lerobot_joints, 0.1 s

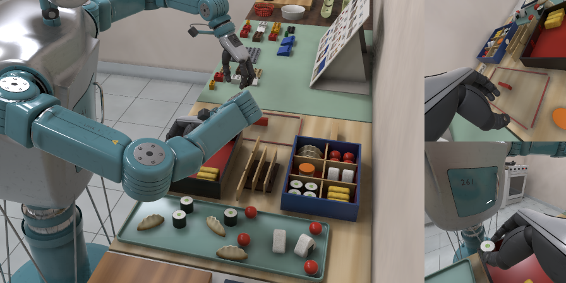R joints 87 24 -79 83 127 -104 -42, 380 -101 895, -55 -34 -76, -52 85 0, 12, tips 15 27 124, 15 65 126, 7 43 69. L joints 97 68 -81 112 86 -57 5, 529 259 911, 0 0 -100, -77 64 0, 40, tips 15 -20 124, 21 -74 125, 4 -74 125. Torso joints 203. Base. Camera 550 -1079 1590, -6 83 -55, 100 6 -1
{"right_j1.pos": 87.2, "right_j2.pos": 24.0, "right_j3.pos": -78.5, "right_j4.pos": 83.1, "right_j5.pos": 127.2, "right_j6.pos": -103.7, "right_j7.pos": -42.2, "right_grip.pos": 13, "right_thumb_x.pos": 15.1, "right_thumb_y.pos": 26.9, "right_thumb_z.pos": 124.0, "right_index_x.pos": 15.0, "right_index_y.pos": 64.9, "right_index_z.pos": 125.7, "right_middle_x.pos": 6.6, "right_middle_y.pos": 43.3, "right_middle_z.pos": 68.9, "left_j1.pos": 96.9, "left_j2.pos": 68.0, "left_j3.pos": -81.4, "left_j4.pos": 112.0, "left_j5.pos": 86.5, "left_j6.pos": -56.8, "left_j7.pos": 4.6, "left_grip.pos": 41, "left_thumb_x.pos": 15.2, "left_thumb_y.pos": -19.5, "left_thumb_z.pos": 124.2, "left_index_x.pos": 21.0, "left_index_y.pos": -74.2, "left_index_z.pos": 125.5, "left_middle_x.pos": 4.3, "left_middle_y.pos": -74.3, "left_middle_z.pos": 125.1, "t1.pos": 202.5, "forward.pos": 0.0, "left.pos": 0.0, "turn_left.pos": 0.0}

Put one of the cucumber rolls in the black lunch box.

{"right_j1.pos": 85.6, "right_j2.pos": 21.4, "right_j3.pos": -79.4, "right_j4.pos": 81.7, "right_j5.pos": 125.3, "right_j6.pos": -103.3, "right_j7.pos": -43.9, "right_grip.pos": 0, "right_thumb_x.pos": 15.9, "right_thumb_y.pos": 30.7, "right_thumb_z.pos": 123.4, "right_index_x.pos": 15.8, "right_index_y.pos": 61.1, "right_index_z.pos": 124.8, "right_middle_x.pos": 6.5, "right_middle_y.pos": 43.2, "right_middle_z.pos": 69.4, "left_j1.pos": 96.9, "left_j2.pos": 68.0, "left_j3.pos": -81.3, "left_j4.pos": 112.0, "left_j5.pos": 86.5, "left_j6.pos": -56.8, "left_j7.pos": 4.6, "left_grip.pos": 41, "left_thumb_x.pos": 15.3, "left_thumb_y.pos": -18.5, "left_thumb_z.pos": 124.3, "left_index_x.pos": 21.0, "left_index_y.pos": -74.1, "left_index_z.pos": 125.5, "left_middle_x.pos": 4.2, "left_middle_y.pos": -73.7, "left_middle_z.pos": 125.0, "t1.pos": 202.5, "forward.pos": 0.1, "left.pos": -0.1, "turn_left.pos": 0.0}
